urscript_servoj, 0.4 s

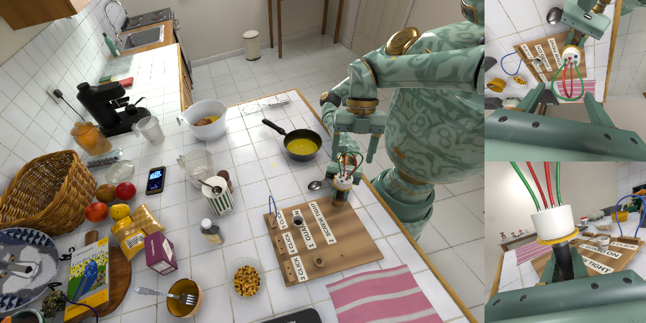R joints 51 20 -82 103 -36 -28 -83, 467 127 75, 57 82 0, 82 -57 0, 23. L joints 143 12 -121 100 147 -104 168, 460 115 254, 21 38 -90, -89 45 -1, 75. Torso joints 342. Base. Camera 761 453 736, -3 -66 -75, -96 22 -16
servoj([0.8828, 0.3572, -1.4347, 1.7983, -0.6332, -0.4902, -1.4567]) # right
rq_move(203) # right
servoj([2.4914, 0.2051, -2.1150, 1.7459, 2.5682, -1.8233, 2.9271]) # left
rq_move(81) # left
set_torso([0.342])
set_base([0.000, 0.000, 0.0000])

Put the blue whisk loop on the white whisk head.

rq_move(255) # right
servoj([2.4624, 0.2235, -2.0385, 1.5481, 2.5806, -1.9304, 2.6544]) # left
rq_move(65) # left
set_base([0.000, 0.000, 0.0001])
